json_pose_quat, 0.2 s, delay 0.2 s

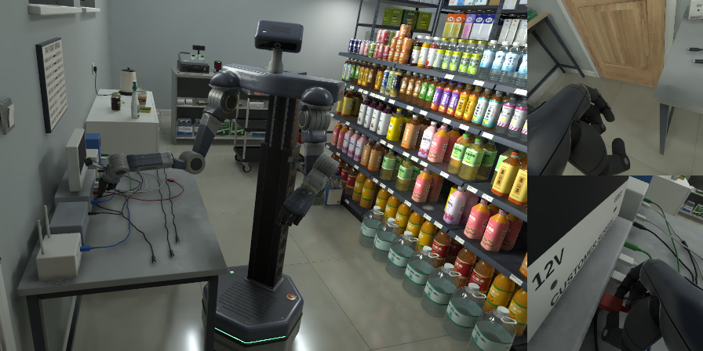R 483 -533 27, 22 -29 -93, -71 -71 6, 5, tips 17 31 106, 18 59 107, 7 44 69, -10 40 62, -21 40 55. L 439 269 155, 0 -34 -94, -100 0 0, 14, tips 17 -27 107, 17 -68 108, 6 -44 74, -10 -40 66, -22 -39 59. Base. Camera 1469 667 752, -84 -39 -37, -46 88 10
{"right": {"position": [0.483, -0.533, 0.027], "rotation": [0.095, 0.910, -0.372, 0.159], "gripper": 0.005, "thumb": [0.017, 0.031, 0.106], "index": [0.018, 0.059, 0.107], "middle": [0.007, 0.044, 0.069], "ring": [-0.010, 0.040, 0.062], "little": [-0.021, 0.040, 0.055]}, "left": {"position": [0.439, 0.269, 0.155], "rotation": [0.123, 0.696, -0.697, 0.123], "gripper": 0.014, "thumb": [0.017, -0.027, 0.107], "index": [0.017, -0.068, 0.108], "middle": [0.006, -0.044, 0.074], "ring": [-0.010, -0.040, 0.066], "little": [-0.022, -0.039, 0.059]}, "base": [0.000, 0.000, 0.000]}

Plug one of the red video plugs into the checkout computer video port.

{"right": {"position": [0.484, -0.534, 0.028], "gripper": 0.000, "thumb": [0.020, 0.053, 0.094], "index": [0.024, 0.035, 0.091], "middle": [0.007, 0.044, 0.065], "ring": [-0.010, 0.041, 0.057], "little": [-0.021, 0.041, 0.052]}, "left": {"thumb": [0.017, -0.026, 0.107], "middle": [0.006, -0.044, 0.075], "little": [-0.021, -0.039, 0.059]}}
